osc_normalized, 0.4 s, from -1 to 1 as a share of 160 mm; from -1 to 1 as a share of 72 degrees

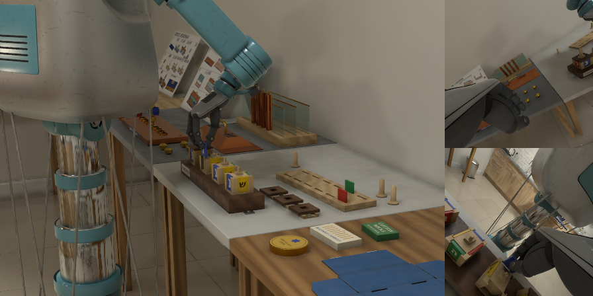R 291 -153 114, -3 5 -100, -89 45 5, 0, tips 15 39 125, 21 55 125, 4 54 126. L 338 285 217, 0 -15 -99, -94 34 -5, 12, tips 15 -33 124, 21 -60 126, 4 -61 125. Base. Camera -1142 -1380 553, 75 61 -23, 63 -78 -3

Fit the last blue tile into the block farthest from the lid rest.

[0.001, -0.001, -0.042, 0.000, 0.000, 0.000, 1.00, 0.000, 0.000, 0.000, 0.000, 0.000, 0.000, 0.000, 0.000, 0.000, 0.000, 0.000, 0.000, 0.000, 0.000, 0.000, 0.75, 0.000, 0.000, 0.000, 0.000, 0.000, 0.000, 0.000, 0.000, 0.000, 0.000, 0.000, 0.000]
